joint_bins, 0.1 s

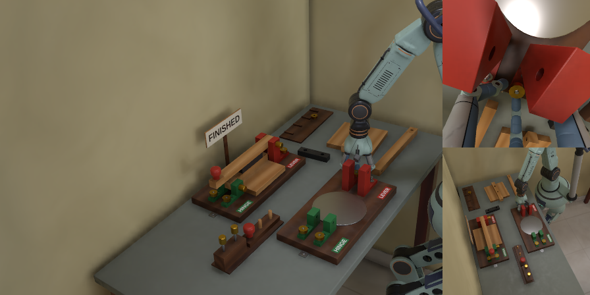R joints -7 1 137 -2 31 32, 285 40 57, 0 1 -100, 92 -39 0, 33, tips 0 -24 146, 21 12 147, -21 12 146. Torso joints 181. Base. Camera 65 1613 1150, 35 -78 -52, -93 -36 -9

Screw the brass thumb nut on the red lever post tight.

128 128 128 128 128 128 42 128 128 128 128 128 128 128 128 128 128 128 128 128
